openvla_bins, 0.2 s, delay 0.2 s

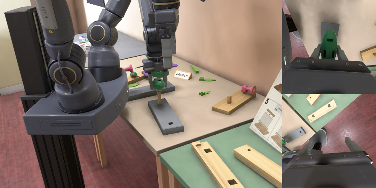R 75 -98 809, 10 92 39, -17 40 -90, 110. L 75 -38 1373, 11 92 38, 98 -17 12, 50. Base. Camera 633, -10 -92 -39

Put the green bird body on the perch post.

128 128 128 128 128 128 255 128 129 128 128 128 128 94 128 128 128
